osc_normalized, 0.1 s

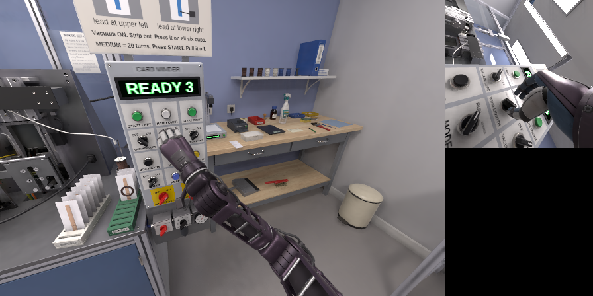R 571 -35 316, 100 0 0, 0 57 82, 27, tips 13 19 105, 17 58 105, 3 59 105, -11 59 102, -23 61 92. Base. Head -20 26. Camera 137 -33 495, 85 -31 -44, -34 -94 0

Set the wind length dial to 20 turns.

[0.035, -0.002, 0.003, 0.000, 0.000, 0.000, 0.33, 0.000, 0.000, 0.000, 0.000, 0.000, 0.000, 0.000, 0.000, 0.000, 0.000, 0.000, 0.000, 0.000, 0.000, 0.000, 0.000, 0.000, 0.000, 0.000, 0.000]
